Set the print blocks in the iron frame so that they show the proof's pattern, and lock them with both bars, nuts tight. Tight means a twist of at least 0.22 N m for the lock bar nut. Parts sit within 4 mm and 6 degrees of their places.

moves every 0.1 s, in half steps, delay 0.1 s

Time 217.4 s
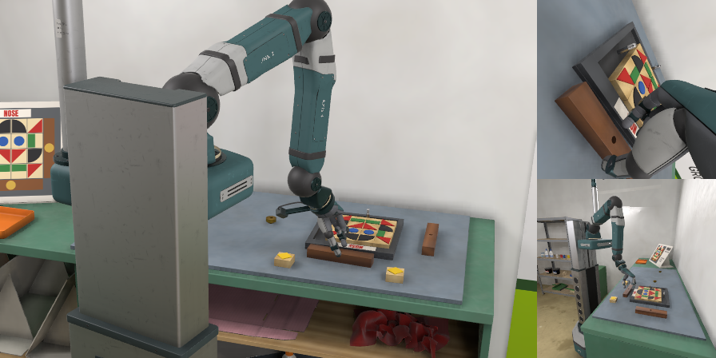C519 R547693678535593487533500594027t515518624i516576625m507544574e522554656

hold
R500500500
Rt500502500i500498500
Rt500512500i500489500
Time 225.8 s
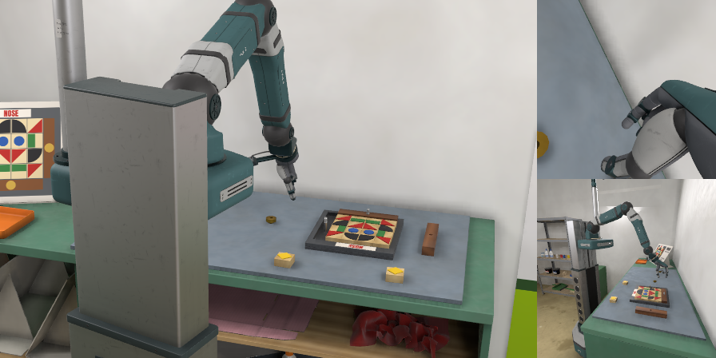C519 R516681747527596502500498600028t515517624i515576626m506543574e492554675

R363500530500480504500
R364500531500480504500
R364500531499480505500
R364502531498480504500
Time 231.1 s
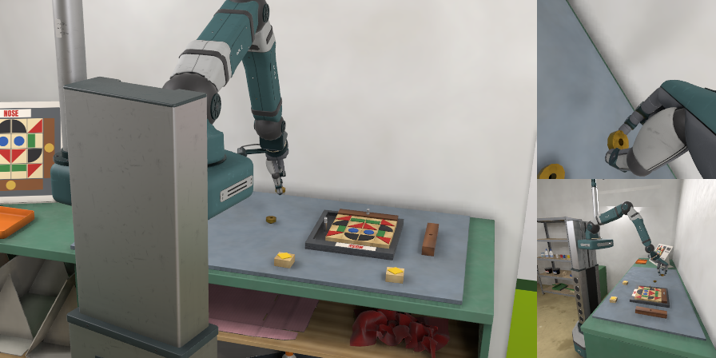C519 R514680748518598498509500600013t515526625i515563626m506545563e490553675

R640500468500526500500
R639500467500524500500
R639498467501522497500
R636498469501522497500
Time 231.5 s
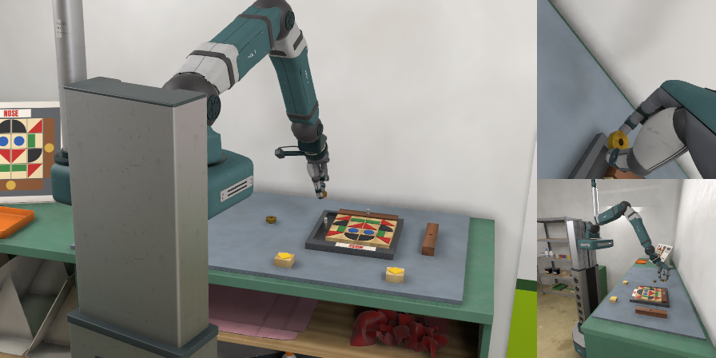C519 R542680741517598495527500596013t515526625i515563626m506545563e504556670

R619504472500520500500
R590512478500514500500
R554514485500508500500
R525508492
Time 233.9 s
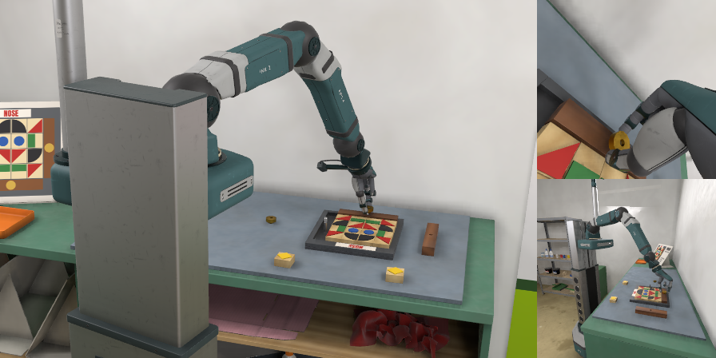C519 R569687735517598493541500591015t514525625i515565626m506545563e516568666

Rt500493500i500509499m500499505
Rt500498500i500507499m500499504
Ri500504500m500500506
Rm500500506
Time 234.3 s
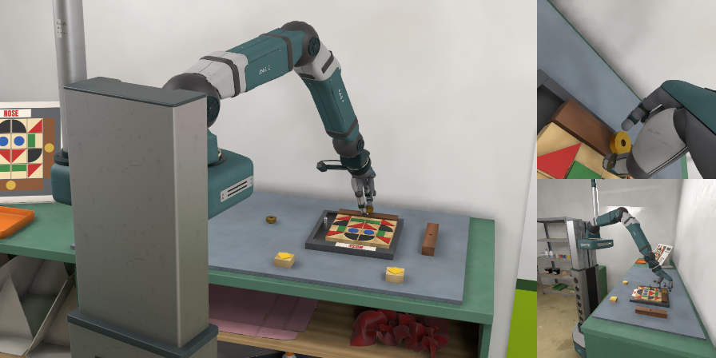C519 R569687735517598492541500591023t515520624i515573625m506544567e516568666

Ri500499500m500500506
Rm500500505
Rm500500502
Rm500500501
R500500500501502502500t500494500i500506500
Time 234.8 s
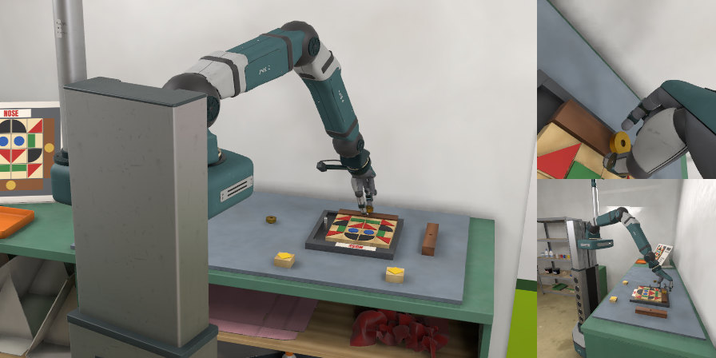C519 R569687735517598492541500591022t515521624i515573625m506544574e516568666

R500500496503508505500t500488500i500512500
R499502491506516510500t500489500
R499504487508524514500i500506500
R501504486510528517500
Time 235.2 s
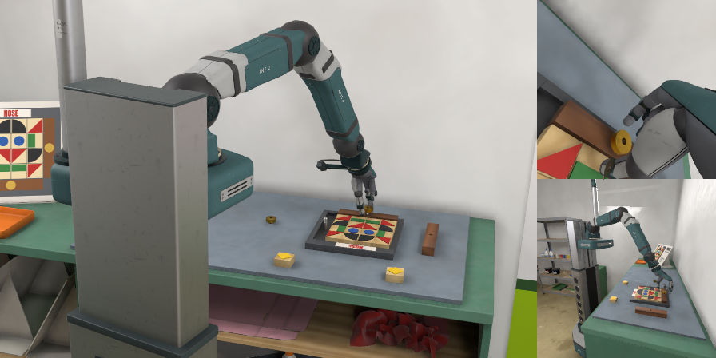C519 R568687734513599494546499589036t515512625i515583625m506544574e516567666

R499504487509526515500
R499504487506518510500
R502502476503510505500
R504500465500504500500
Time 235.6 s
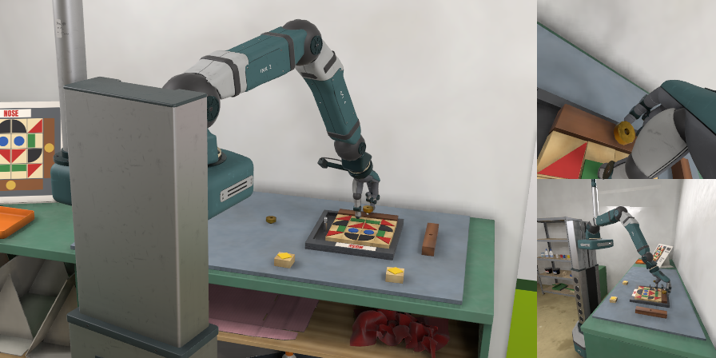C519 R568688732502600499561500580039t515509624i515584625m506544574e517567665

R497500460
R488500465
R475500475
R467500485i501493501
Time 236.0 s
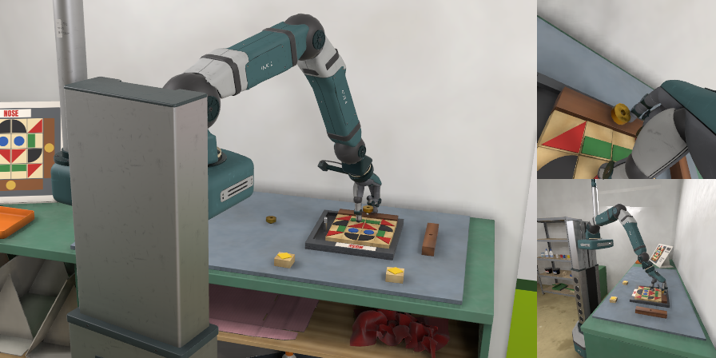C519 R568688725503600499562499578042t515509624i514589625m506544574e519563663

R463500501501498502500
R465500519502498503500i504493501
R475502536502498503500
R490502541i503502500
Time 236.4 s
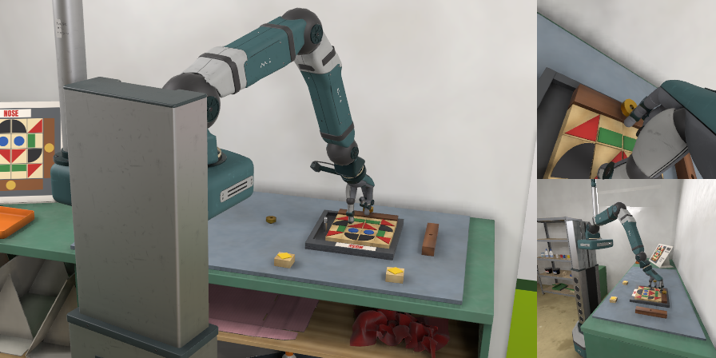C519 R562688723501600500563499578037t515509624i514579626m506544574e517561663

R509502537i502506500
R522502529i501509500
R533500515499500498500i499511500
R538500500i499512500
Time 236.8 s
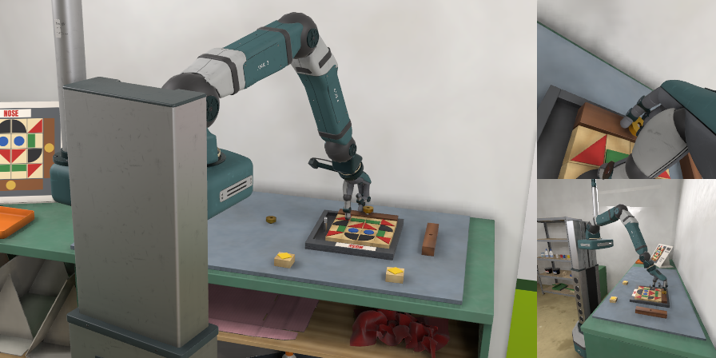C519 R562688730500600500562499579036t515509624i518576625m506544574e516564665

R535500481496502498500i497510499
R525500468i497504499
R505498466498500497500i498500500
R488500470i498497500
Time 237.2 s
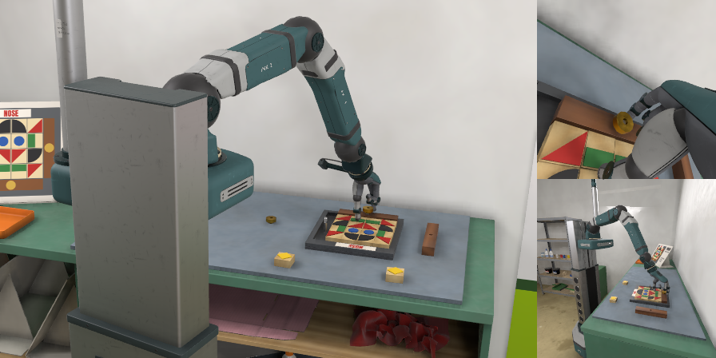C519 R568688728502600498562500578043t515509624i516590625m506544574e518565664

R476500477500500500500i499495500
R468500487i500491501
R464500503502500503500i502490501
R465500519502498503500i504490501
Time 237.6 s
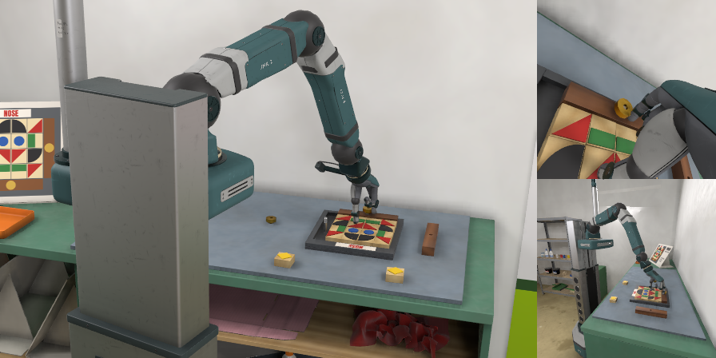C519 R565688723502600499563499578043t515509624i512591624m506544574e518561663

R473502536i504495501
R488502542501498502500
R508502540i502505501
R524502528i500508500
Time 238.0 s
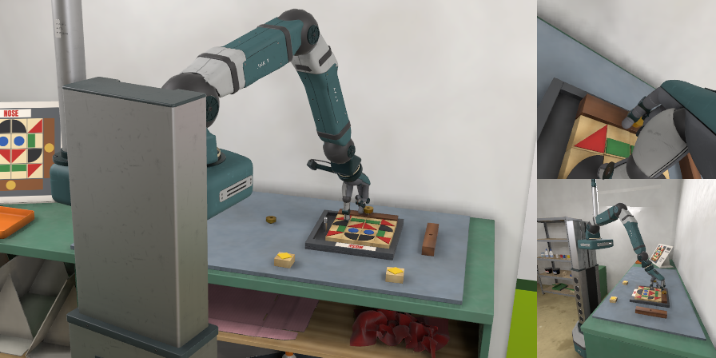C519 R560688727501600500562499578036t515509624i516576626m506544574e516562665

R532500513499500498500i499509500
R537498499498500497500i499509500
R535498481i497509499
R528500469498502497500
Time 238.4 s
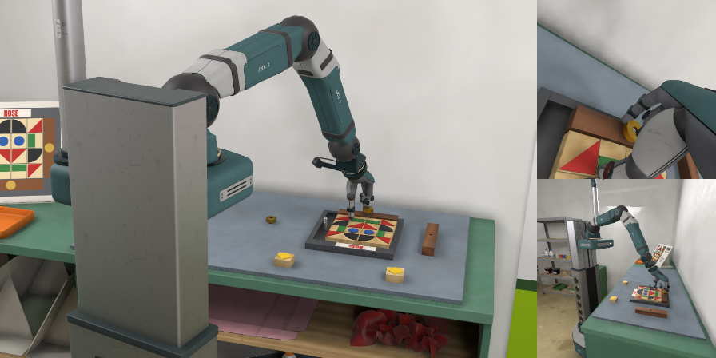C519 R565688731501600499561500579040t515509624i518585626m506544574e517565665

R509500464i498499499
R490500469i498497500
R476500477i499496500
R468500487i500494501
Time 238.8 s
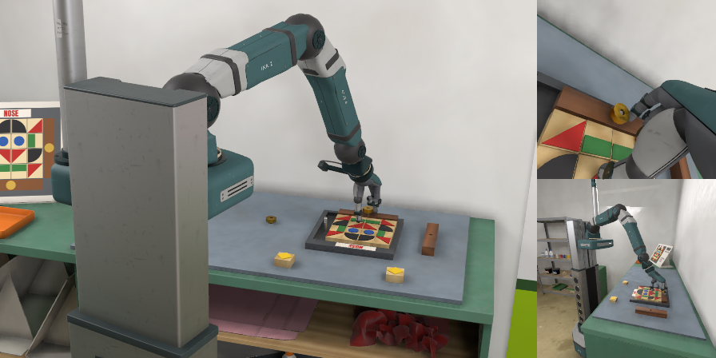C519 R567688724503600499562499578043t515509624i515590625m506544574e519563663

R464500503499498503500i501492501
R464500517500498504500i503492501
R473502536502498503500i503495500
R489502544i503501500
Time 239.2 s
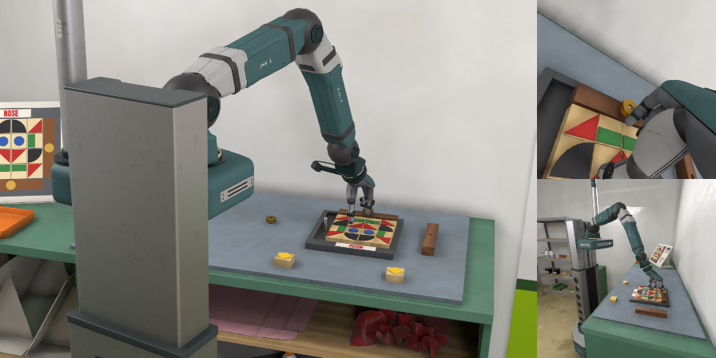C519 R562688723501600499563500578038t515509624i513581625m506544574e517561663

R508502540i502505501
R523502530i501509501
R533500515499500498500i500511501
R537500503i499511500
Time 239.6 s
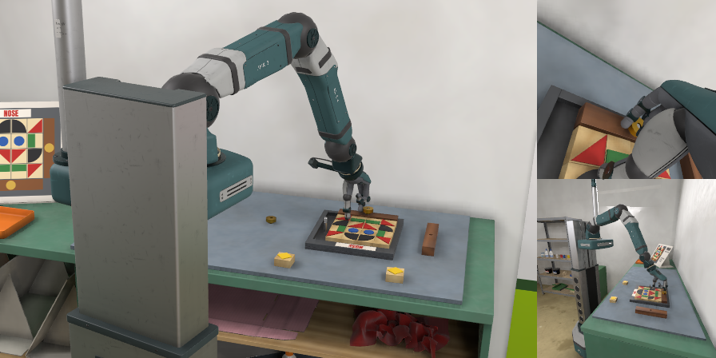C519 R561688730500600500562500579036t515509624i517576626m506544574e516564665

R529500494499502498500i499510499
Ri497504499
Ri498500499
Ri498497500
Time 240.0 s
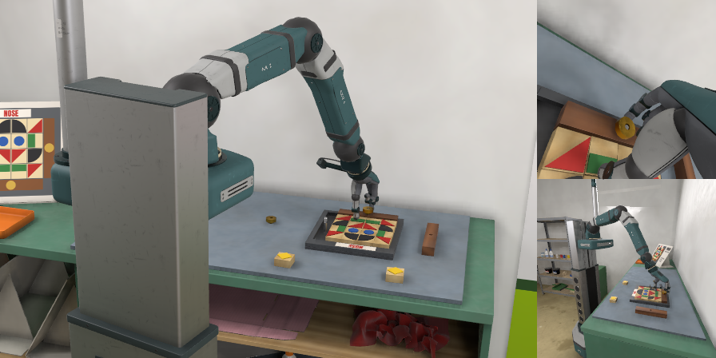C519 R567689730501600499562500578042t515509624i517589625m506544574e517566665

R502500499i499496500
R506500487499500498500
R509500473i500497500
R502500466499500498500i500495501
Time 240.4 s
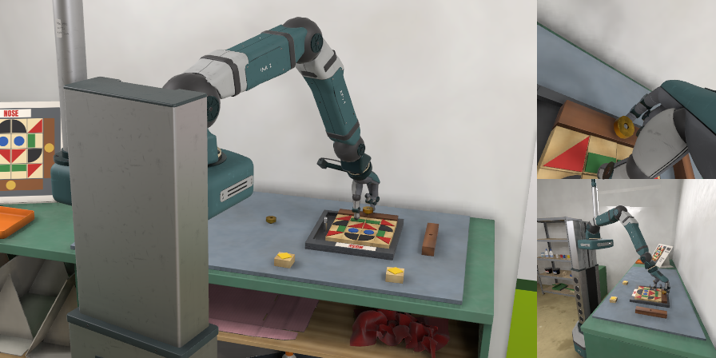C519 R567688729502600499562499578042t515509624i515588625m506544574e518565664

R491500466499500498500
R477500474i501493501
R467500488499500503500
R465500505500500504500i502495500
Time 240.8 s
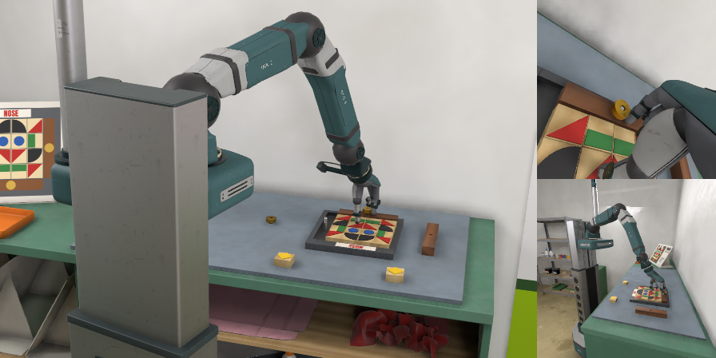C519 R566688723503600499562499578041t515509624i514586626m506544574e518562662

R467502518502498503500
R479500531
R492500537501498502500i501503500
R510500536501500502500i501506500
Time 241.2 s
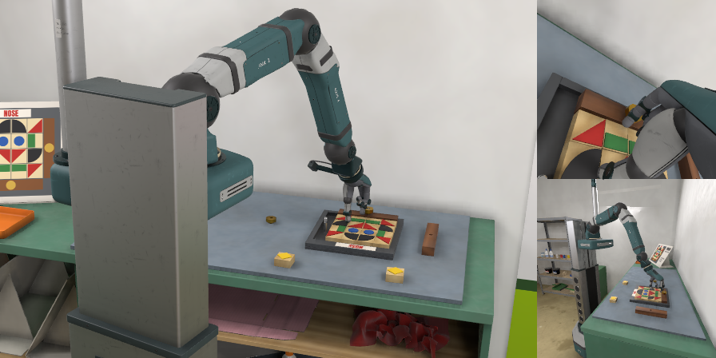C519 R560688725501600500562500579036t515509624i516577625m506544574e516561664

R522502529i500509500
R533502515499500498500i499512500
R539500499i498513500
R535500481498502497500i498510499
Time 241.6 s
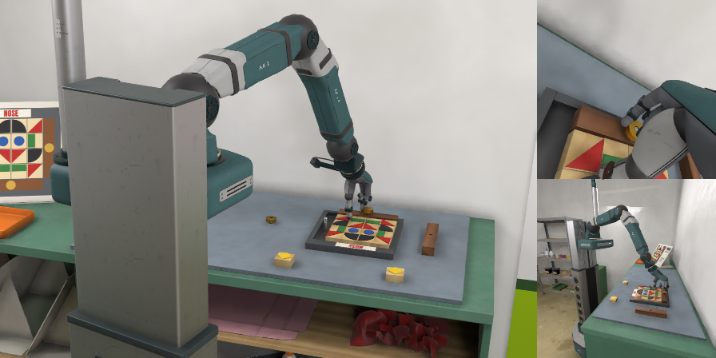C519 R563688731501600500561500579037t515509624i518580626m506544574e516565665

R524500467i498504499
R505500466i498499500
R490500469499500498500i498496500
R478500476i499495501
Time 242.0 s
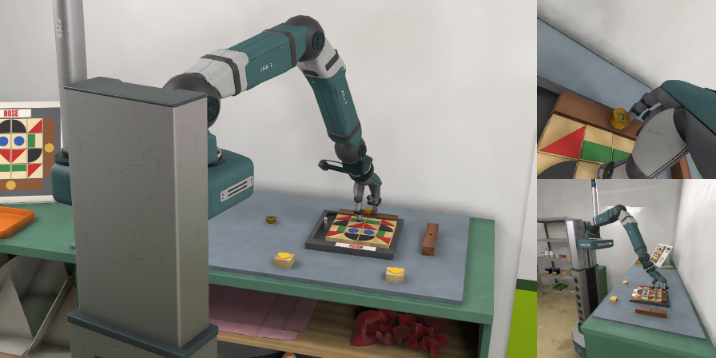C519 R568688726503600499562499578043t515509624i515591625m506544574e518564663

R469500484499500503500i501492501
R466500502500500504500i502493501
R467502518502500503500i503492501
R475500536502498503500i503496500
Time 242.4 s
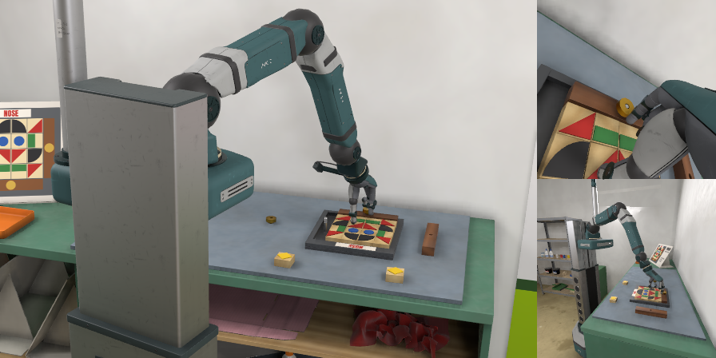C519 R563688722502600499563500578040t515509624i513584625m506544574e518561663

R490500541i503501500
R509500537i502505500
R522502529i501509500
R533502515499500498500i500512501
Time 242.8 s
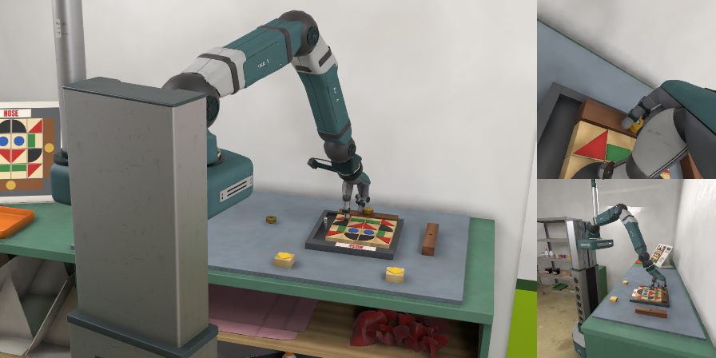C519 R561688729500600500562500579035t515509624i517574625m506544574e516563665

R539500502i499514500
R531500493499502498500i498512500
hold
Ri497499500
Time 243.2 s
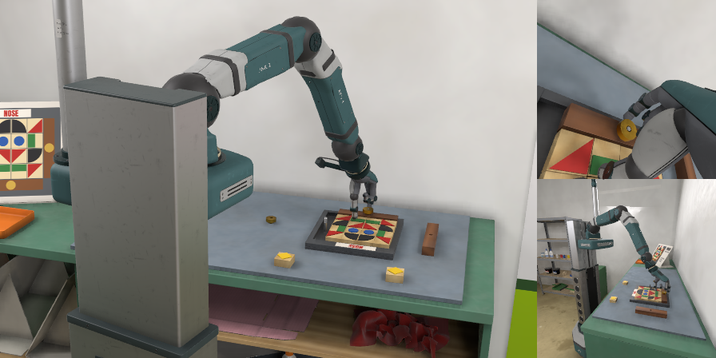C519 R566688730501600499562500579042t515509624i517588625m506544574e517565665

R499500503i498496500
R502500499i499495500
R508500486499500498500
R510500475i500496500
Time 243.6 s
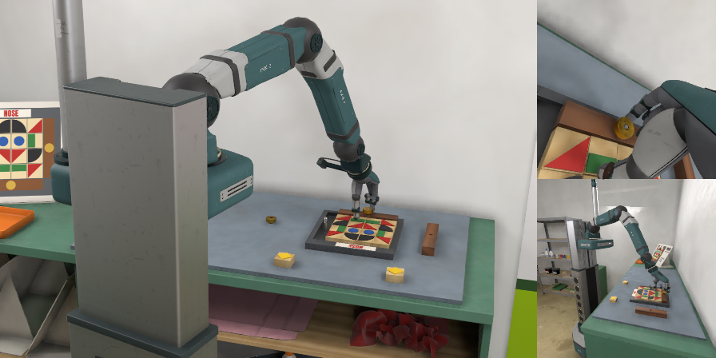C519 R567689730501600499562500578041t515509624i515587625m506544574e518566664

R502500466499500498500
R491500466499500498500i500495500
R475500475
R468500489501500502500i501496500
